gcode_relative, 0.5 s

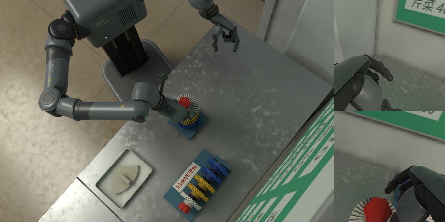R 603 14 256, -12 36 -92, 98 20 -4, 41, tips 10 4 122, 26 78 125, 6 44 75, -13 40 67. L 489 285 272, 54 -44 -72, -55 -83 9, 37, tips 17 -10 123, 27 -83 125, 6 -44 75, -13 -40 67. Base. Camera 978 -136 1534, -31 7 -95, 55 83 -12

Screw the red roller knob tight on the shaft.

T1 G91 G1 X-41.2 Y4.2 Z-0.8 A0.1 B0.2 C0.1 S29.2
T1 M100 (thumb) 0.6 2.0 0.0
T2 G91 G1 X-0.7 Y0.8 Z0.4 A0.0 B0.0 C0.0 S36.6
M100 (base) 0.3 0.0 0.2
